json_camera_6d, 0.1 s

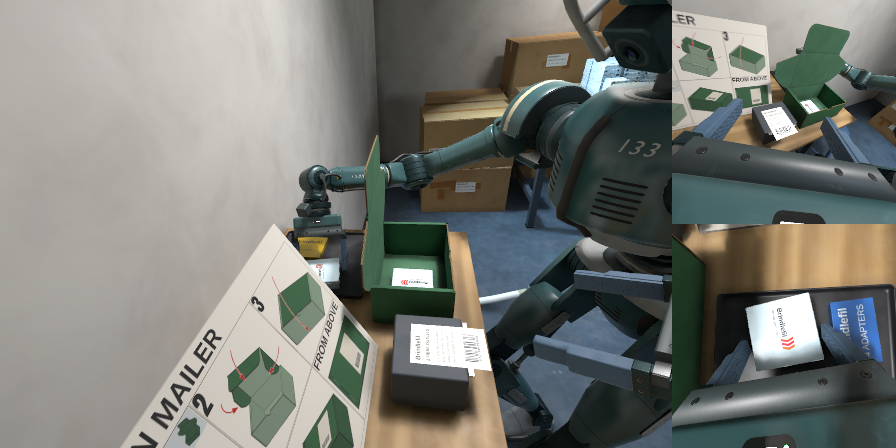R -35 102 824, 8 100 -2, -99 8 6, 99. L 241 90 357, -63 -2 78, 70 -44 56, 110. Base. Camera 1334, -11 -85 -52
{"right": {"position": [-0.035, 0.102, 0.824], "rotation": [-0.067, -0.019, -0.998, -0.995, 0.081, 0.065], "gripper": 0.099}, "left": {"position": [0.241, 0.090, 0.357], "rotation": [-0.329, -0.897, -0.295, 0.704, -0.441, 0.556], "gripper": 0.110}, "base": [0.000, 0.000, 0.000]}

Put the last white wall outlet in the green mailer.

{"right": {"position": [-0.035, 0.102, 0.824], "rotation": [-0.066, -0.018, -0.998, -0.995, 0.081, 0.065], "gripper": 0.096}, "left": {"position": [0.241, 0.090, 0.357], "rotation": [-0.329, -0.897, -0.294, 0.704, -0.441, 0.557], "gripper": 0.110}, "base": [0.000, 0.000, 0.000]}
